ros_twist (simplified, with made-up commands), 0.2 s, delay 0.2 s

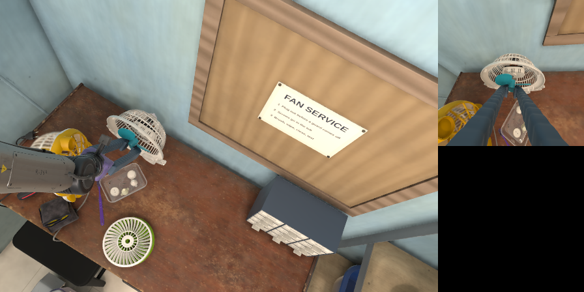R 872 54 882, 53 12 -84, -5 -98 -17, 19. Camera 586 -291 1886, 43 6 -90, 48 -86 16

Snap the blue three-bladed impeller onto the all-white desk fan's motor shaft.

twist: {linear: {x: 0.013, y: 0.000, z: -0.003}, angular: {x: 0.00, y: 0.00, z: 0.00}}
gripper: {position: 0.000}
